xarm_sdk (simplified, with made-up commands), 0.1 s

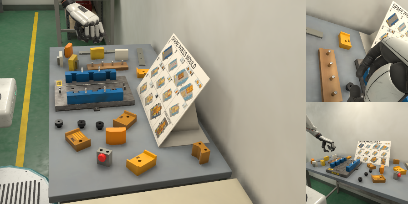R 530 244 142, 4 -4 -100, 83 -56 6, 9, tips 24 45 155, 25 89 157, 9 62 105, -14 57 94, -31 55 84. Base. Camera 409 -1281 750, 24 82 -52, 97 -25 6
arm.set_servo_cartesian([529.9, 243.8, 141.6, 176.7, 0.3, 55.9])
arm.set_gripper_position(56)
arm.move_thumb(24.4, 45.1, 154.9)
arm.move_index(25.3, 88.7, 156.9)
arm.move_middle(8.9, 62.0, 105.1)
arm.move_ring(-14.2, 57.2, 93.7)
arm.move_little(-30.6, 55.0, 84.4)
base.move(0.0, 0.0, 0.0)

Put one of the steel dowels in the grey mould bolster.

arm.set_servo_cartesian([531.1, 244.5, 121.5, 176.7, 0.3, 55.7])
arm.set_gripper_position(53)
arm.move_thumb(24.6, 45.1, 155.0)
arm.move_index(25.2, 88.6, 156.9)
arm.move_middle(8.9, 61.3, 105.9)
arm.move_ring(-14.3, 57.4, 93.8)
arm.move_little(-29.7, 55.6, 83.6)
base.move(-0.1, -0.1, 0.0)
